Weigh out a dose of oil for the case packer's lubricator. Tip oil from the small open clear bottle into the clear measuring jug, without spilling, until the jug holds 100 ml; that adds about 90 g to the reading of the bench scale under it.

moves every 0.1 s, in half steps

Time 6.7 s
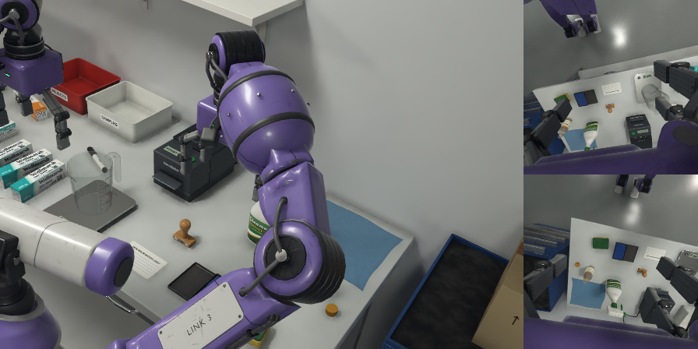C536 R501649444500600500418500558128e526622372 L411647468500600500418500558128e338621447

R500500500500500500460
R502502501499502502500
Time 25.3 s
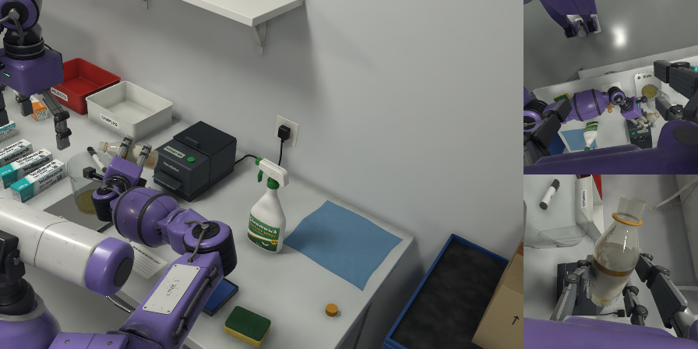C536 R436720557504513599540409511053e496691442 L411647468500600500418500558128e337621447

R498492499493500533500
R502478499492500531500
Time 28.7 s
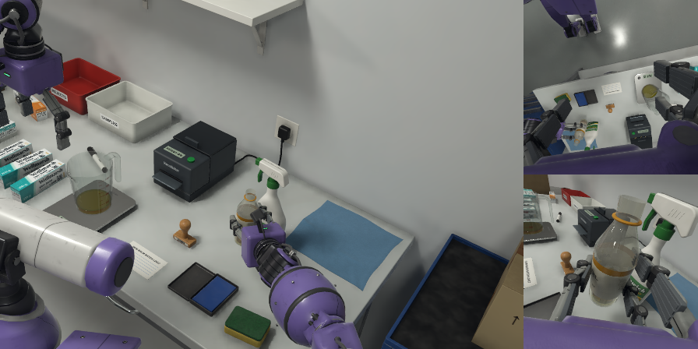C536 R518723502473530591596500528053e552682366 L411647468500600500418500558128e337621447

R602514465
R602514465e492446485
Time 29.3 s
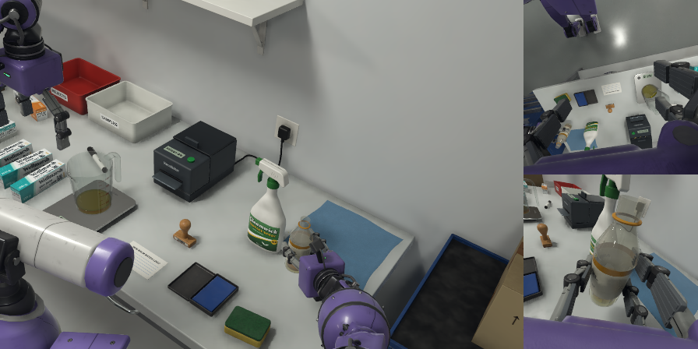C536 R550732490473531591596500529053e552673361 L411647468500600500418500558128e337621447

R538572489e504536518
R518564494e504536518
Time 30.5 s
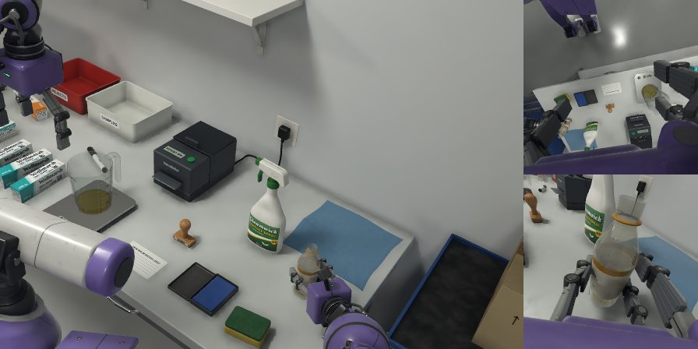C536 R556750488473531591596500528053e553683365 L411647468500600500418500558128e338621447

hold
hold
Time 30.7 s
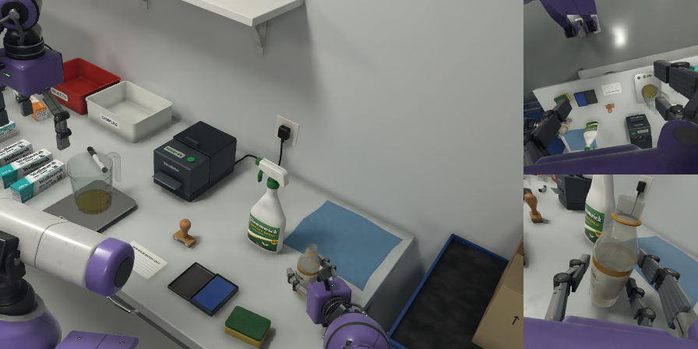C536 R556750488473531591596500528079e553683365 L411647468500600500418500558128e338621447

hold
R501500498
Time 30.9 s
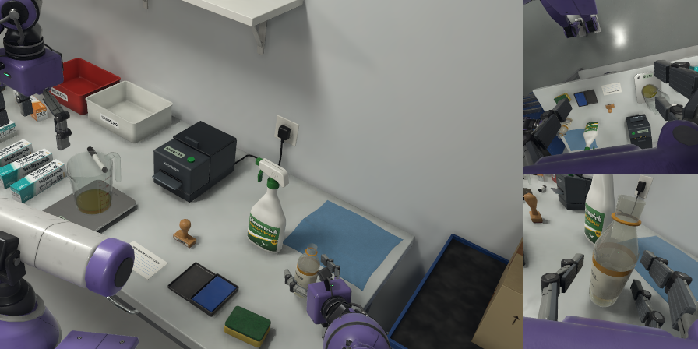C536 R556750488473531591596500528088e553683365 L411647468500600500418500558128e338621447

R502498492
R506496485
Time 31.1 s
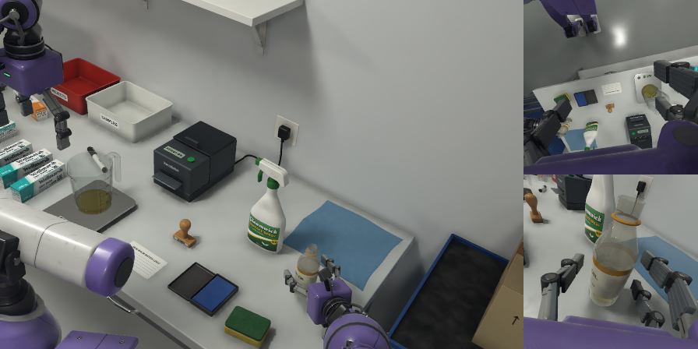C536 R556750488473531591596500528088e553683364 L411647468500600500418500558128e338621447

R510490470
R514484456
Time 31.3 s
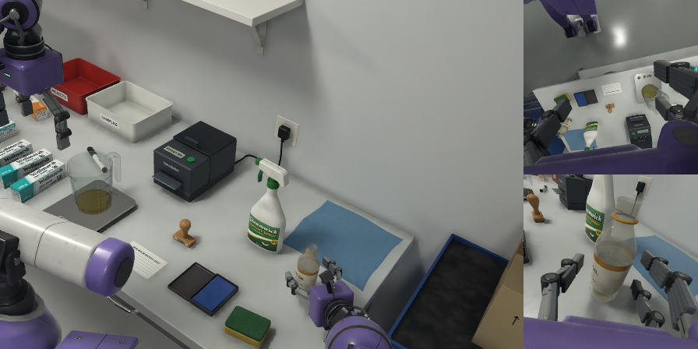C536 R557749484473531591596500528088e553682362 L411647468500600500418500558128e338621447

R519474439
R521466429
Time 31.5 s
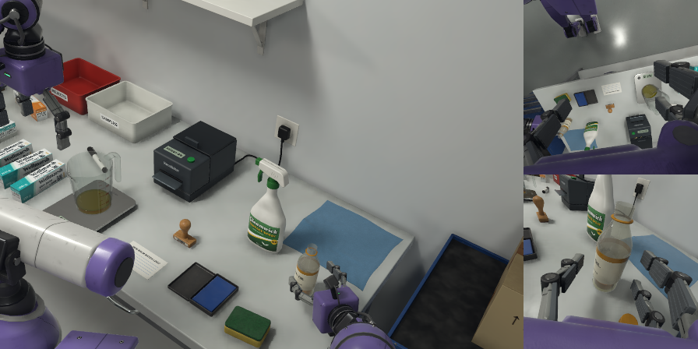C536 R559746478473531591596500528088e553679356 L411647468500600500418500558128e338621447

R523456430e492464438
R519448437e488460443
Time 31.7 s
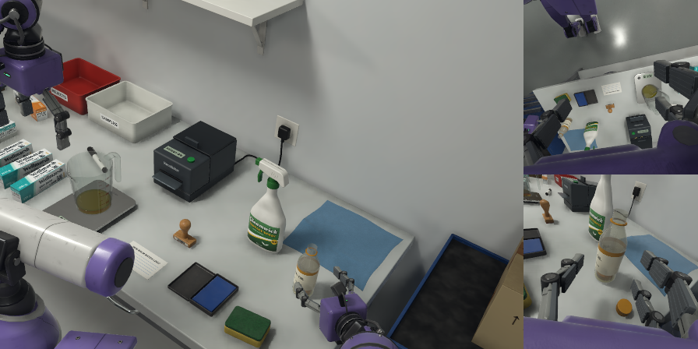C536 R561741470473531591596500528088e552675348 L411647468500600500418500558128e338621447

R515448452
R509456467
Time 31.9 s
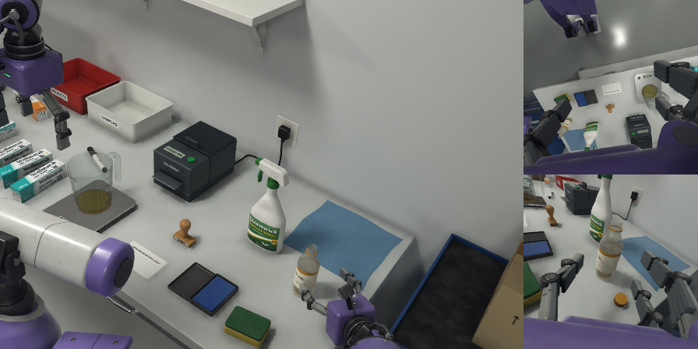C536 R563736464474531591596500528088e550671342 L411647468500600500418500558128e338621447

R506468479
R505482489
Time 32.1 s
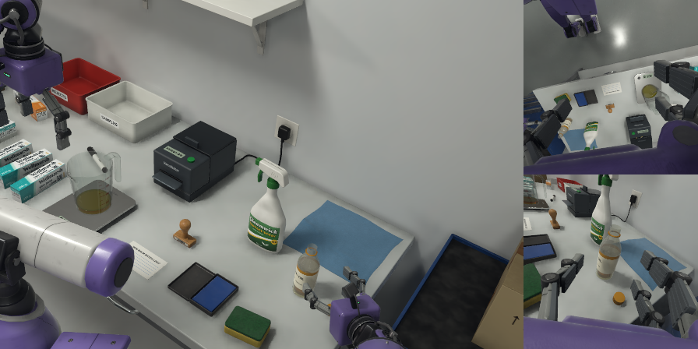C536 R564732461473531591596500528088e549670339 L411647468500600500418500558128e338621447

R503492495
hold
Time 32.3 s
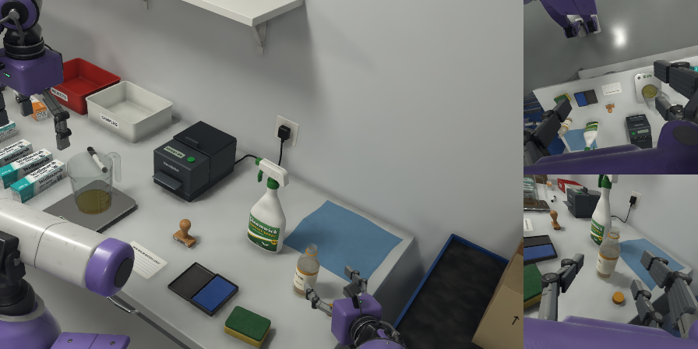C536 R564731460473531591596500528088e549669338 L411647468500600500418500558128e338621447

hold
hold
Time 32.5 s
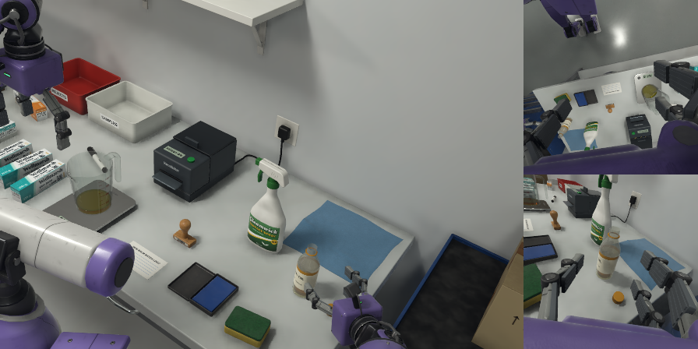C536 R564731460473531591596500528088e549669338 L411647468500600500418500558128e338621447

hold
hold
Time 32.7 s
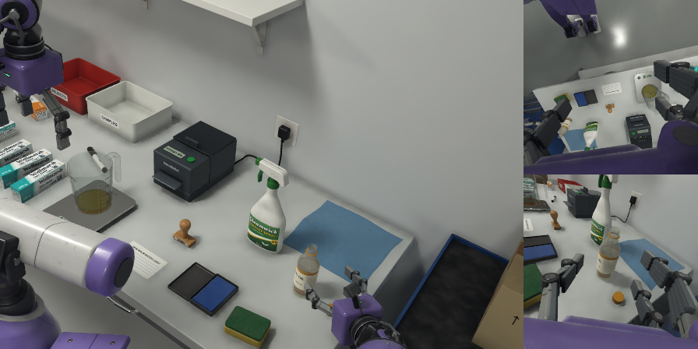C536 R564731460473531591596500528088e549669338 L411647468500600500418500558128e338621447

hold
hold
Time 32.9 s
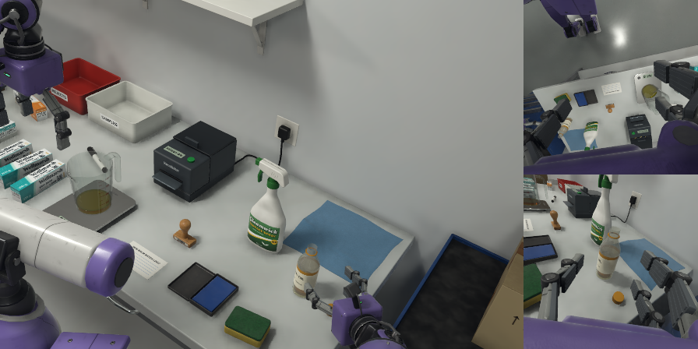C536 R564731460473531591596500528088e549669338 L411647468500600500418500558128e338621447

hold
hold
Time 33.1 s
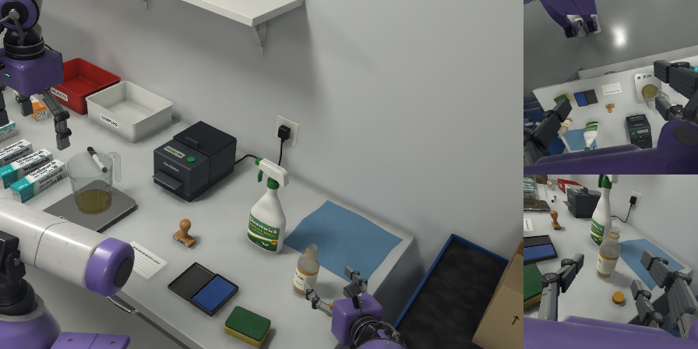C536 R564731460473531591596500528088e549669338 L411647468500600500418500558128e338621447

hold
hold
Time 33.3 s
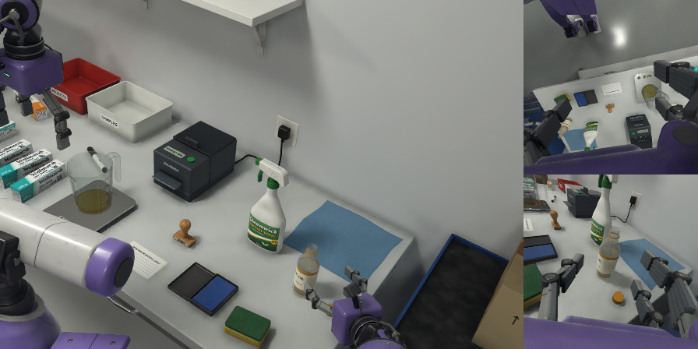C536 R564731460473531591596500528088e549669338 L411647468500600500418500558128e338621447

hold
hold
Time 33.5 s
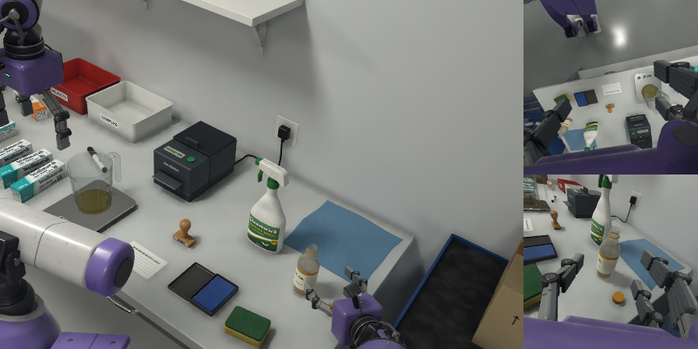C536 R564731460473531591596500528088e549669338 L411647468500600500418500558128e338621447

hold
hold
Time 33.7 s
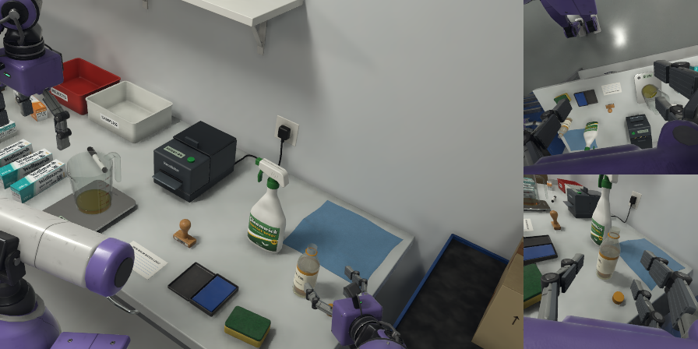C536 R564731460473531591596500528088e549669338 L411647468500600500418500558128e338621447

done
